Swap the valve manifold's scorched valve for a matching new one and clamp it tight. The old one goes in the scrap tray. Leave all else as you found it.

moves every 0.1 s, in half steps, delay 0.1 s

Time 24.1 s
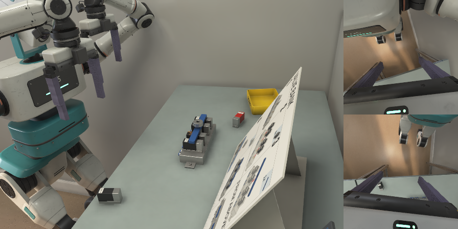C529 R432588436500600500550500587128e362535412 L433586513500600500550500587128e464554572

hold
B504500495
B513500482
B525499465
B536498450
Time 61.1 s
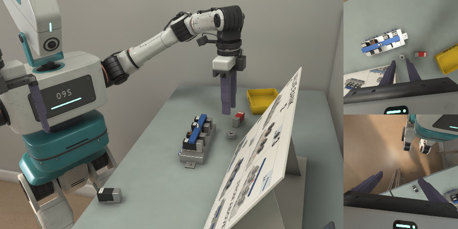C529 R403588398500600500576500565128e329538393 L533606452500600499557501582036e507558521

L445490486501592498500e498496499
L442500483501596498500e498496499
L440500482500598500500e501500496
L442500483500598500500e502504494
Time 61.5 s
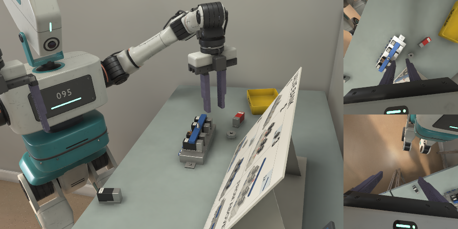C529 R403588398500600500576500565128e329538393 L522605449501600500594500533036e507557521

L448506485500586500500e503506492
L457514489502568501500e503506492
L474526492502546501500
L488542497499522502500
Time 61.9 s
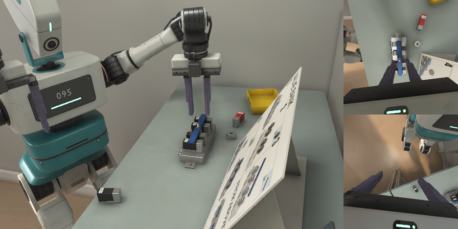C529 R402588398500600500576500565128e329538393 L511608446501600500596500472036e508559519

L497548498499506502500
L500542500
L500532500
L500522500
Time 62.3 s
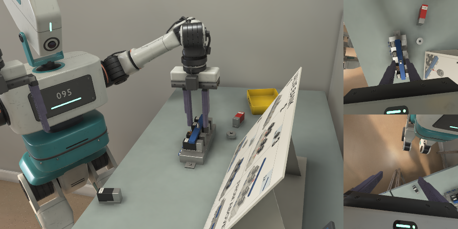C529 R403588398500600500576500565128e329538393 L510616446500600500595500469036e509562520

L500512500500500500464
hold
hold
hold
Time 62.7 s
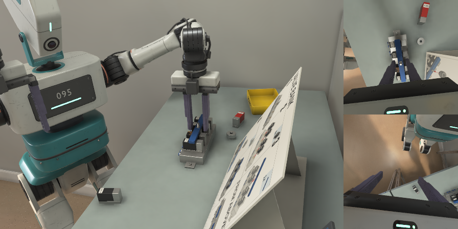C529 R403588398500600500576500565128e329538393 L510619446500600500595500469019e510564520

hold
hold
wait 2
L500490500
L500480500
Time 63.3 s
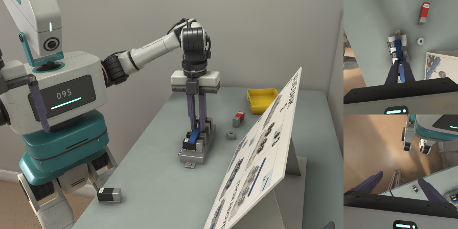C529 R403588398500600500576500565128e329538393 L511618446500600500595500469017e510564520

L500468500
L497460501e491480496
L491450503e488474500
L478448507e487476501
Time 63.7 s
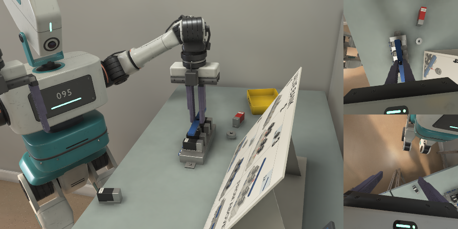C529 R403588398500600500576500565128e329538393 L510609446500600500595500469017e508560519

L449466517e491482511
L424492525e496490521
L419516526e499498523
L428538522e504506519
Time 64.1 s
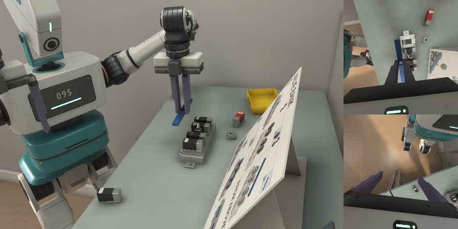C529 R403588398500600500576500565128e329538393 L498606450501600500595499469017e507557522

L452570514e511522512
L477594506e515532510
L493596503
L497580501
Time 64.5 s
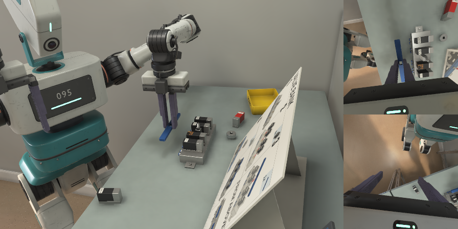C529 R403589398500600500576500565128e329538393 L489624453500600500595500469017e509563525

L500556500
L500534500
L500518500
L500510500
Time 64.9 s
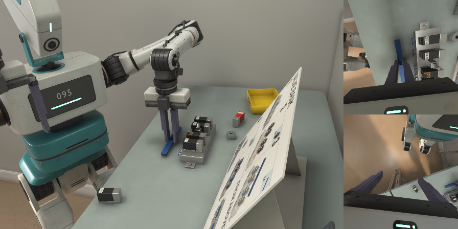C529 R403588398500600500576500565128e329538393 L489633453500600500595500469017e511567525

L500504500
hold
hold
L500502500500500500517
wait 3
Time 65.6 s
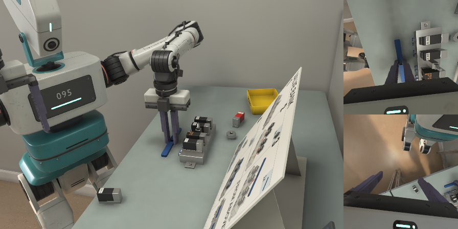C529 R403588398500600500576500565128e329538393 L489634453500600500595500469017e511567525

hold
hold
L500490500
L500470500
L500460500
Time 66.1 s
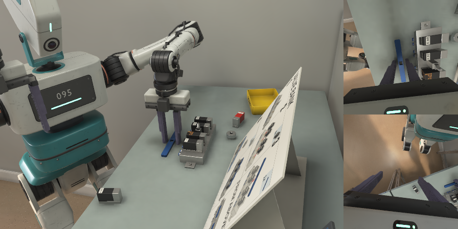C529 R403588398500600500576500565128e329538393 L489633453500600500595500469034e511567525

L500462500e492478502
L500450500500500500540
L500424500500500500540
L508412495500500500540
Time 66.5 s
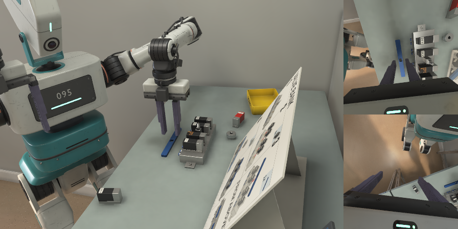C529 R403588398500600500576500565128e329538393 L489623453500600500595500469034e509562525

L523418484500500500540
L544440469500500500527
L567468453e491486458
L574502448e497498457
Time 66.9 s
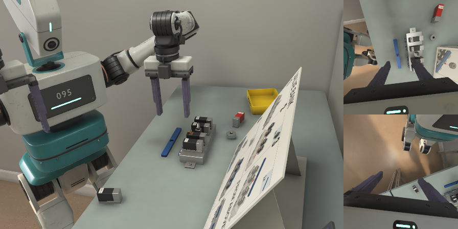C529 R402588398500600500576500565128e329538393 L494606449500600499595500469078e507557521

L564532456e504512462
L544554469e508522477
L523566484e512524493
L509564494
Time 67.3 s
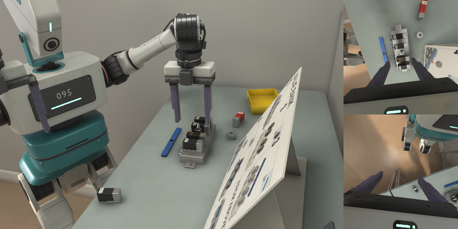C529 R403589398500600500576500565128e329538393 L507611440499600500595501469078e507559514

L503552499
L500540500
L500526500
L500514500
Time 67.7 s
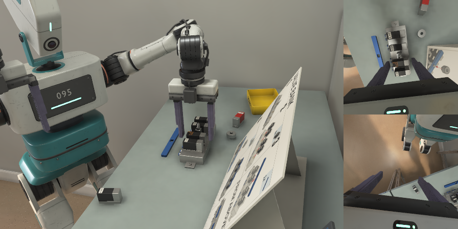C529 R403588398500600500576500565128e329538393 L508623439500600499595500469078e509564514

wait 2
L500500500500500500460
L500500500500500500460
L500500500500500500460
hold
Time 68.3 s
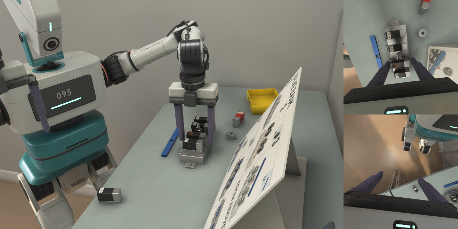C529 R403588398500600500576500565128e329538393 L508625439500600499595500469078e510564514

L500500500500500500460
L500500500500500500490
L500500500500500500490
L500500500500500500490
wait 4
L500484500
